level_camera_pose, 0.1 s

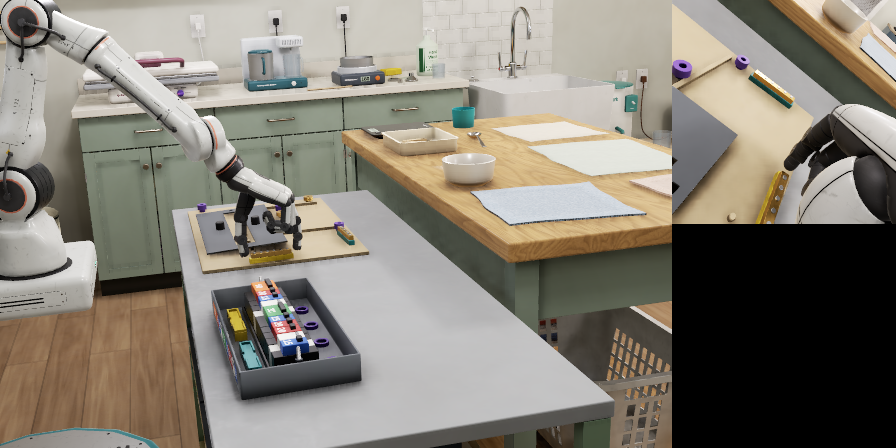R -174 560 1820, -1 100 0, 96 1 28, 66, tips 21 7 177, 21 127 179, 9 62 104, -14 57 93, -30 56 83. Base. Camera 605, -1 27 96, 100 5 0
R456640705499600500596501528066t500500500i500500500m500500500r500500500l500500500 B500500500

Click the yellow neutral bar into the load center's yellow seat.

R456642705500600500596500528064i500501500r501500500
